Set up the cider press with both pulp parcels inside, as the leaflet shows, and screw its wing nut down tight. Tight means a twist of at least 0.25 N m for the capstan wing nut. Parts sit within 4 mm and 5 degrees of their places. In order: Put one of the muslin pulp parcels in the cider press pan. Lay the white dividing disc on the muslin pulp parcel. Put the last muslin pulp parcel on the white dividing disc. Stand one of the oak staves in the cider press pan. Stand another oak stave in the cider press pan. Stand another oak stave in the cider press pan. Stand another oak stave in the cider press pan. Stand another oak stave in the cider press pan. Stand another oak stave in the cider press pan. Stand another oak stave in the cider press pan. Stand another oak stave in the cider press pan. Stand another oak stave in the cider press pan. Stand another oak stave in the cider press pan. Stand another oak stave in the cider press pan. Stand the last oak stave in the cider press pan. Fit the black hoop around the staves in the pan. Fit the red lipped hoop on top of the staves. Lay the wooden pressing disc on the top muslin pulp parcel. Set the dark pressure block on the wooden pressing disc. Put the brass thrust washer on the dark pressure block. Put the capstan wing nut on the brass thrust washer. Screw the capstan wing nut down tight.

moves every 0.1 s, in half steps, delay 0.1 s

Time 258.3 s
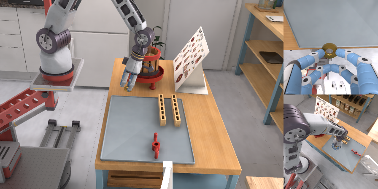C533 R494679540469595500500500400023t518480645i518519645m482505641r482496640e452552562

R535450637
R535452635503502497500
R535452637
R535450637503500497500
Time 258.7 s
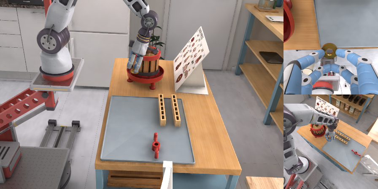C533 R501668571472596500500500400023t518480645i518519645m482505641r482496640e447547578

R537450637
R535452635
R535452637502502498500
R535452637503502497500
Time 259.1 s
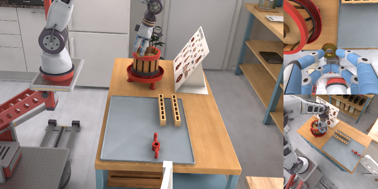C533 R507659594473596500500501400023t518480645i518519645m482505641r482496640e446546586

R535452635
R532462624500500498500
R527478607500500498500
R517508571
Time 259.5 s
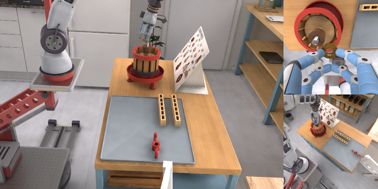C533 R514650623475597500500500400023t518480645i518519645m482505641r482496640e448549597

R510532537502500498500
R504530511
hold
R500500500
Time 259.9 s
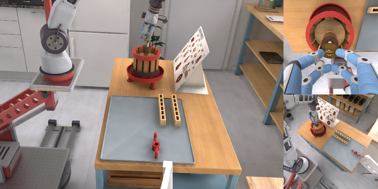C533 R516655628476597501500501400023t518480645i518519645m482505641r482496640e451551600

hold
hold
R500502500500500498500
R502508500501500496500
R502512500501500496500
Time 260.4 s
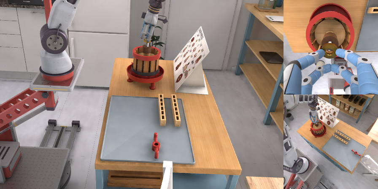C533 R516655628476597501500501400023t518480645i518519645m482505641r482496640e451550600

R500512500
R498512500
R500514500
R500516500
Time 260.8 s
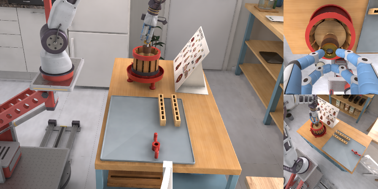C533 R516658628478597502500502400023t518480645i518519645m482505641r482496640e452551600

R500518500
R500518500
R500516500
R500510500
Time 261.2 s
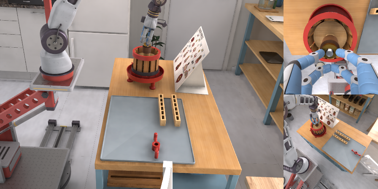C533 R516661628478597502500502400023t518480645i518519645m482505641r482496640e453552600

hold
hold
Rt501524488i500464479m500478486r500522486
R500500500t501510496i500483492m500497498r500503498
Rt500491501i500507500m500521505r500478505
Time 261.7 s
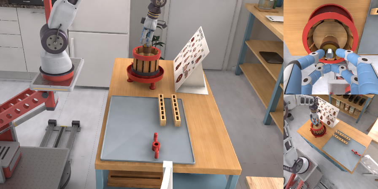C533 R516662628478598502500502400023t518480645i518519645m482505641r482496640e453552600

Rt500485502i500517502m500530506r500469506
Rt500483502i500521502
Ri500514501
Rt500497500i500505500
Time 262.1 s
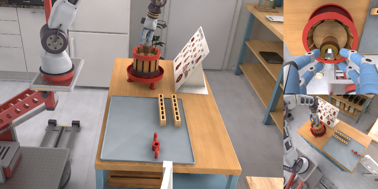C533 R516662628478597502500502400049t519466647i518532647m482530646r482470646e453552600

hold
Ri500499500
R500490500t500501500
R500472500
R500456492500494498500t500503500i500497500m500496500r500503500
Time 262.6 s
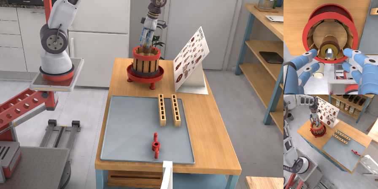C533 R516661628478597502500502400057t519463647i518536646m482535647r482465646e453552600

R502448474503482497500t500506500i500493500m500493500r500507500
R504464444505474495500t500509500i500490500m500490500r500510500
R508500412505470495500t500511500i500489500m500495500r500510500
R509530385505466495500t500505500i500495500m500495500r500505500
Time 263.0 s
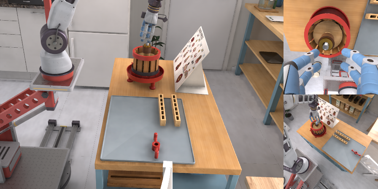C533 R516653620480598502513504401042t519471647i518529647m482528647r482472647e448548595

R510542373505464495500t500502500m500499500r500501500
R509544367505464495500t500507498i500489497m500486497r500511497
R509546367505464495500t500502500i500499500m500498500r500501500
R509546367503464495500t500504499i500495499m500495499r500505499
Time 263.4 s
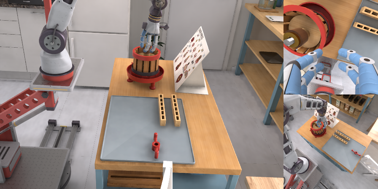C533 R518660598483598502534508406032t519476646i518524646m482524646r482477646e449548588

R511546367503464495500t500498501i500503501m500504501r500497501
R512546365503464495500i500502501
R512546365504464493500
R511544367502464492500
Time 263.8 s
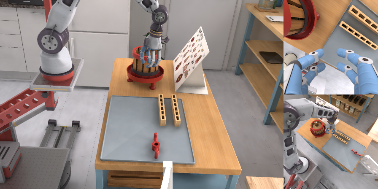C533 R521670568486599502559510420029t519477646i518522646m482522646r482478646e455552575

R509544367501462494500
R511546367501462494500
R509546367501464494500
R511546367501464494500
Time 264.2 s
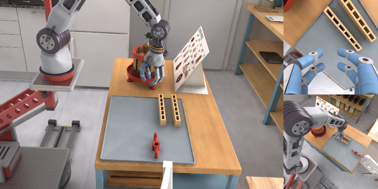C533 R523678544489599501576509435030t519477647i518523647m482523646r482478646e460556565

R511546367501464494500
R511546367501462494500
R509544367499462494500
R509546367499464494500
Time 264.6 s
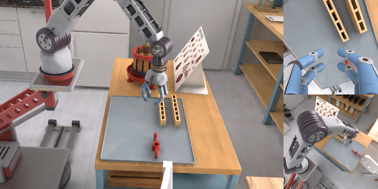C533 R525689514493600501591507460030t519477647i518523647m482523646r482478646e467567546

R511546367499464494500
R510550373499464496500
R510554383499464496500
R508558412499468496500
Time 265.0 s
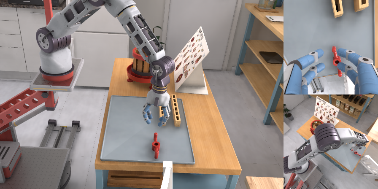C533 R527699488497600501599504484030t519477647i518523647m482523646r482478646e470580531

R505556450499476496500
R502542482499484496500
R501522496
hold
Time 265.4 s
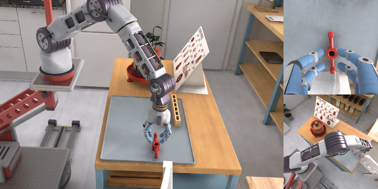C533 R528708478499600501600501499030t519477647i518523647m482523646r482478646e472587526

R500498500498500500500
R500498500
hold
R500504502
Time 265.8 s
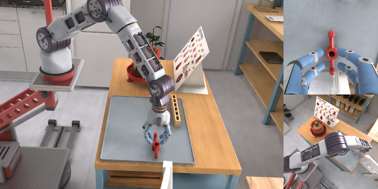C533 R528709478499600500600501500030t519477647i518523647m482523646r482478646e472587526

R500518500
R502536500t500502500i500498500m500499500r500501500
R502544500t500505500i500495500m500495500r500504500
R500542500
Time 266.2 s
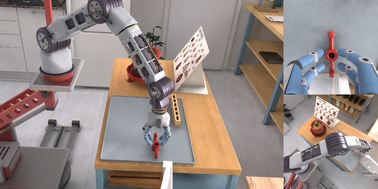C533 R528713478499600500600501500028t519478647i518522647m482523646r482478646e474590524

R500526498t500505500i500495500m500495500r500504500
Rt500505500i500495500m500495500r500504500
R500500500t500505500i500498500m500495500r500504500
Rt500505500i500500499m500495500r500504501
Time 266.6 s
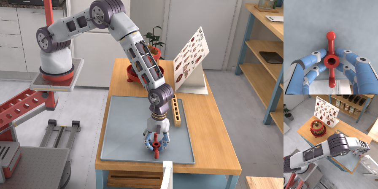C533 R528718478499600500600501500018t519484647i518517647m482517646r482482646e475592524

Rt500503500i500501500m500499500r500504501
Rt500499500r500504501
Rr500506500
Rm500500499r500507499
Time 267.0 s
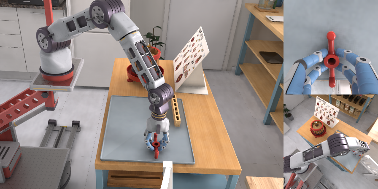C533 R528718478499600500600501500017t519486647i518519647m482516647r482487647e475592524

Rt500507498i500490497m500490497r500510496
Rt500520491i500472487m500472487r500527485
Rt500530483i500459474m500459474r500539471
R500486500t499523487i500467481m500466480r500533478
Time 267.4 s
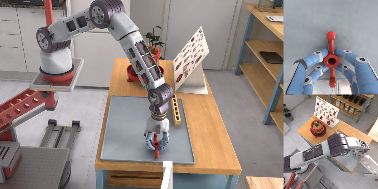C533 R528718478499600500600501500011t519489646i518516646m482514646r482490647e475592524

R500460500t499520489m500468481r500533478
R500432510500488500500t499520489i500467481m500466479r500535477
R498414528500462500500t499523486i500463477m500462475r500538473
R496416563500440500500t499526484i500459473m500458471r500541469
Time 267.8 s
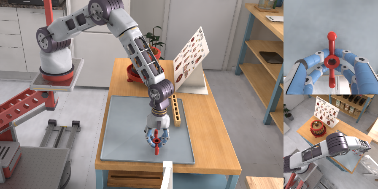C533 R528709480499600500600501505007t519491645i518514646m482513646r482491646e472584527

R494428599500428500500t499527482i500458470m500457468r500543466
R494442626500422502500m500457469
R493446634500422502500i500458471r500542468
R492448636502422502500
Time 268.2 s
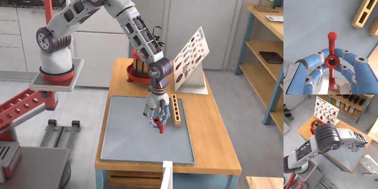C533 R527697496500600499588501547006t519492644i518514646m482513646r482491646e468573538

R492448636502422500500
R492448636502422500500
R492448636502424500500
R492448636502424502500
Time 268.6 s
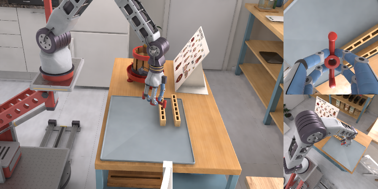C533 R525686524500600499551501586006t519492644i518514646m482513646r482491646e462560555

R492448636500422502500
R492448636500422500500
R492448636502422500500
R492448636502422500500
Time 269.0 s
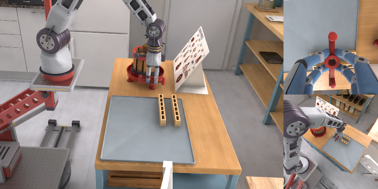C533 R523675554500600499492501600006t519492644i518514646m482513646r482491646e452550573

R492448636502422500500t499526484
R492448636502424502500
R495448634502424502500
R494448636502422500500
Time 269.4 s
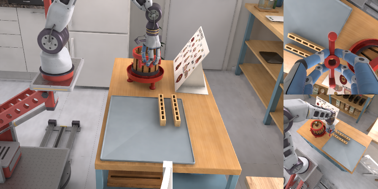C533 R522666578499600499447501585006t519492644i518514646m482513646r482491646e446547581

R492448636502422500500
R492448636502424500500
R494448636502424500500
R495456624502426500500
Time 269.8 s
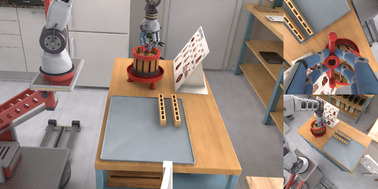C533 R520656605499600499411500545006t519492644i518514646m482513646r482491646e441545590

R495476605502432500500
R496500573502444500500
R499522541502456500500m501457467
R500528516500472500500
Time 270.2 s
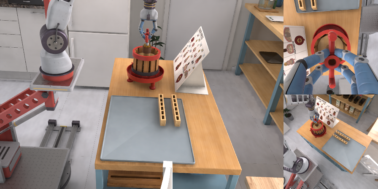C533 R519651626500600499400500500006t519492644i518514646m482513646r482491646e440545597

R501518504500486500500
hold
R500498498
hold
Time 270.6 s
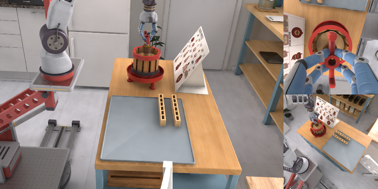C533 R519655628500600499401499486006t519492644i518514646m482513646r482491646e442546599

hold
R504496501501500504500
R508496500500500508500
R508502500
R504506501
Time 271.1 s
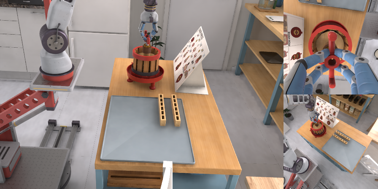C533 R520654628496600499401496486006t519492644i518514646m482513646r482491646e445547599

R500508500t499525485r501541469
R500510500
R498510500
R500510500
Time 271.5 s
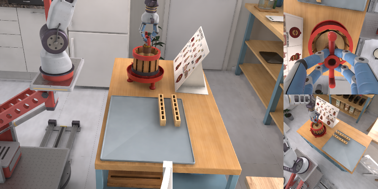C533 R520656628496600499401496486006t519492645i518514646m482513646r482491646e445548599

R500510500
R500498500
hold
hold
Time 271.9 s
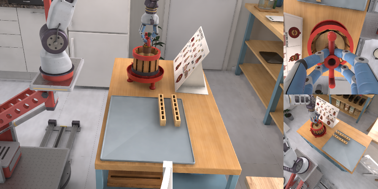C533 R520657628496600499401496486006t519492645i518514646m482513645r482491646e446548600

hold
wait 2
R500498498500536500500
R500498498500572498500
R501498496500592498500i501458470m501457467r501542468
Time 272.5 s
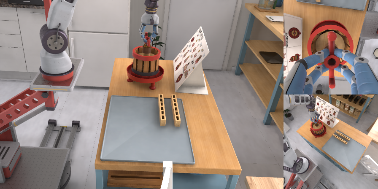C533 R520657628496600500400496501006t519492645i518514646m482513645r482491646e446548599

R499498496500594500500i501458470m501457467r501542468
R499498496500594500500i501458470m501457467r501541468
R498498498500592500500i501458470m501457467r501541468
R497498497500592500500t498525485i501458470m501457467r501541469
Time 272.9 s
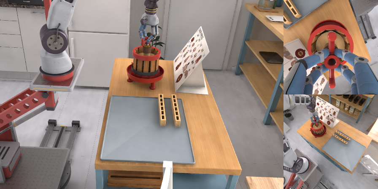C533 R520657628497600502421497562006t519492645i518514646m482513645r482491646e445547598

R497498497500592500500
R495498497500592500500
R495498497500592500500
R495498497500594500500
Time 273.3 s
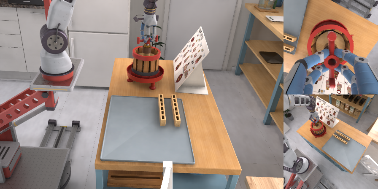C533 R520658628499600503474497596006t519492645i518514645m482513645r482491646e443547598

R494498499500594500500
R494498499500592502500
R494498501500592502500
R494498501500592500500
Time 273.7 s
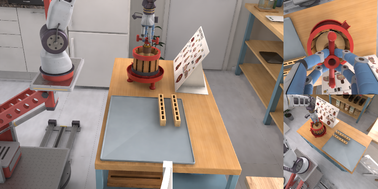C533 R519658628501600503530497595006t519492645i518514646m482513645r482491646e442546598

R492498500500592500500
R494498501500592500500i501458470m501456467r501541469
R493498503500592502500i501458470m501456466r501541469
R493498503500594502500
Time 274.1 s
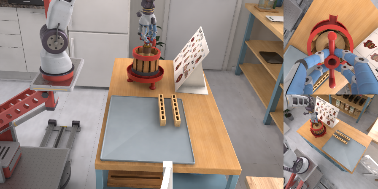C533 R519658628503600501586497551006t519492645i518514646m482513646r482491646e441546598

R493498503500594500500
R495498503500592500500
R495498505502592500500
R497498505502592500500
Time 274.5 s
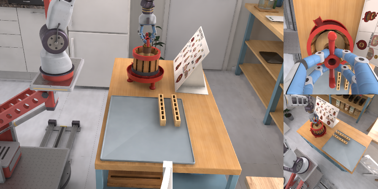C533 R519658628504600499600496497006t519492645i518514646m482513646r482491646e442546599

R497498505500592500500
R497498505500592500500
R499498506502592500500
R499498504502592500500
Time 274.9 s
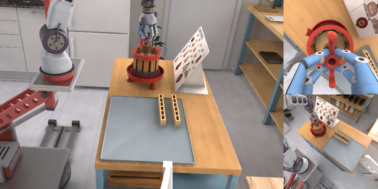C533 R519658629502600496578496438006t519492645i518514646m482513646r482491646e442547600

R499498504502594500500
R501498504500594500500
R501498504500592500500i501458470m501456466r501541469
R501498504500592498500i501458470m501456466r501541469
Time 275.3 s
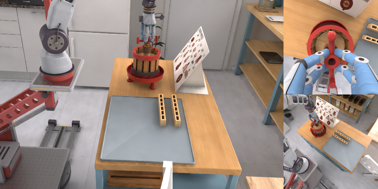C533 R519658629500600496524496403006t519492645i518514646m482513645r482491646e444547600

R502498502502592498500i501458470m501456466r501541469
R502498502502592498500i501458470m501456466r501541469
R502498502500592500500i501458470m501456466r501541469
R502498502500594500500i501458470m501456466r501541469
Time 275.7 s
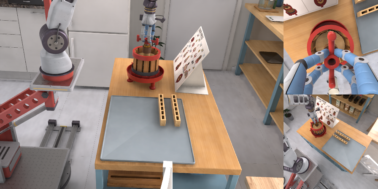C533 R520658629498600497461496408006t519492645i518514646m482513645r482491646e445548600

R502498500500588500500i501458470m501456466r501541469
R502498500500556498500i501458470m501456466r501541469
Ri501458470m501456466r501541469
R502498502500504500500i501458470m501456466r501541469
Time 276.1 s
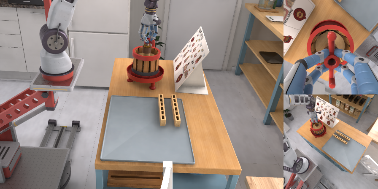C533 R520658629496600498418496442006t519492645i518514646m482513645r482491646e446548600

Ri501458470m501456466r501541469
Ri501458470m501456466r501541469
Rt499513494i501476488m501474486r501524487
Rt500499500i500499500m500499500r500501500
Ri500501500m500501500r500499500
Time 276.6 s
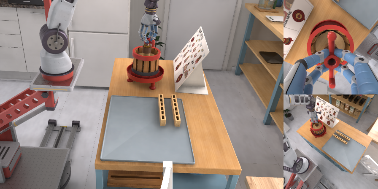C533 R520658629496600498417496444007t519491645i518514646m482513646r482491646e446548600

hold
Rt499500499i500499499r500500499
Rt499499499i500499499m500500499r500499499
R500492500t499495500i500503499m500503499r500495500
R500478500t499489501i500508500m500509500r500487500
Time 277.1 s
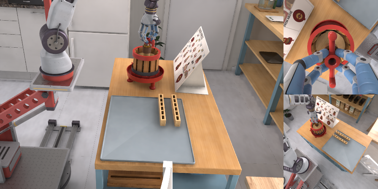C533 R520658629496600498417496444015t519487645i518519646m482517646r482488646e446548600

R500462500t500483501i500512500m500513500r500483500
R500452500t500485501i500514500m500514500r500485500
R495450503504488499500t500488500i500512500m500512500r500488500
R490456508513468497500t500491500i500511500m500511500r500490500
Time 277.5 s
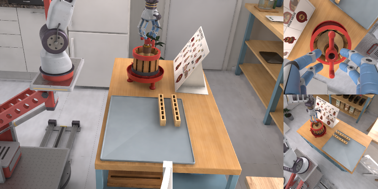C533 R520649629497600499419497442047t518470646i518532646m482531646r482470646e442546599

R480470518520454494500t500490501i500510501m500510501r500489501
R471488528522448493500t500489501i500511501m500511501r500488501
R465500537522446493500t500489500i500512500m500511500r500488500
R465506539523446491500t500489500i500512500m500512500r500488500
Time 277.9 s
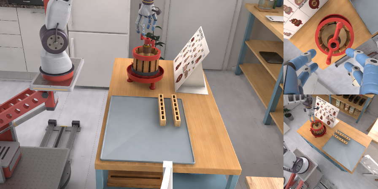C533 R516645634499599511439508421069t518458647i518543647m482542647r482459647e437544596

R468514534523444487500t500489500i500512500m500512500r500488500
R472528526524440483500t500489500i500512500m500512500r500488500
R480536516522446482500t500489500i500511500m500512500r500489500
R490534508518458485500t500489500i500511500m500511500r500489500
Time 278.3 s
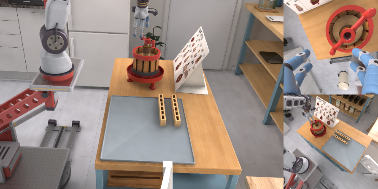C533 R509649641501596527477526406098t518445647i518558647m482557647r482445647e432542594

R498524502510474490500t500489500i500511500m500511500r500489500
R500512500505488495500t500491500i500511499m500511499r500489499
Rt500492500i500508499m500508500r500491500
R500500500i500504500m500504500
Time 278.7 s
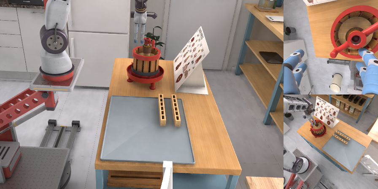C533 R509653641502594534493534406125t518431647i518572647m482571647r482431647e433542594

Ri500500501r500498500
R498500502t500499500i500498500
R495500513i500498500
R493500529
